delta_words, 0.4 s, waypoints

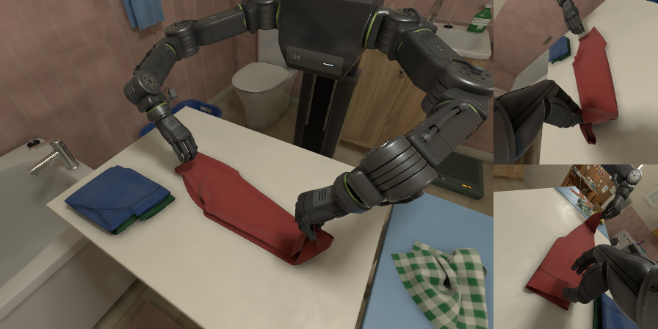R -180 482 531, 6 100 -5, 77 -8 -63, 34, tips 13 16 104, 18 62 105, 4 63 105, -11 63 103, -23 65 91. L 122 432 265, 11 99 -2, 97 -11 -24, 0, tips 11 -31 106, 14 -44 106, 4 -43 106, -10 -38 102, -23 -39 92. Base. Camera 540, -1 71 71, 100 2 0

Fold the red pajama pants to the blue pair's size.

R right 0t500500500i500500500m500500500r500500500l500500500 L left 65 up 2 away 42 tipnear 2 tipright 8t503478491i502513495m500506497r500500500l500500500 B500500500
